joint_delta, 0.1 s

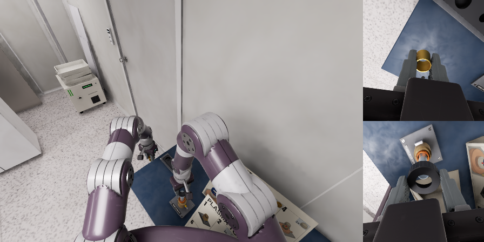R joints -38 50 2 116 -2 13 5, 347 32 190, 0 -1 -100, 56 -83 1, 51. L joints 5 66 11 70 0 32 -26, 545 236 128, 1 0 -100, -35 -94 -1, 23. Torso joints 923. Base. Camera 25 9 953, 71 6 -70, 8 -100 0

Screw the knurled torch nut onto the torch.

R495523510489512475494490 L500501500499500501500477 B500500500
